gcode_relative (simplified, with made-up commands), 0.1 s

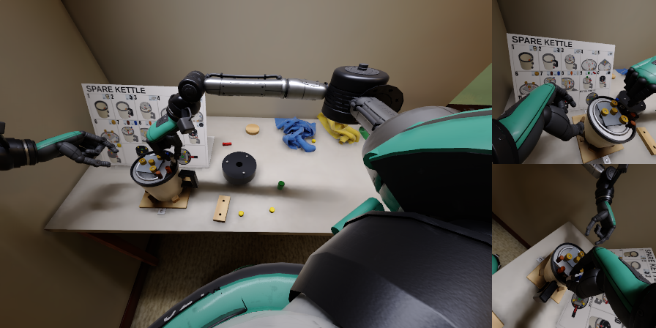R 484 -43 182, -1 -1 -100, 38 93 -1, 1, tips 15 35 124, 16 57 126, 7 45 62, -10 42 56, -22 42 50. L 575 109 181, -34 -62 -70, -87 49 -1, 22, tips 15 -21 124, 15 -72 125, 6 -43 74, -10 -40 66, -21 -39 60. Base. Head -32 48. Camera 92 -42 565, 52 -35 -78, -53 -85 3

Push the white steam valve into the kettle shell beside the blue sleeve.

T1 G91 G1 X3.7 Y1.5 Z-1.7 A0.0 B0.0 C0.0 S0.0
T2 G91 G1 X0.0 Y0.0 Z0.0 A0.0 B0.0 C0.0 S21.7
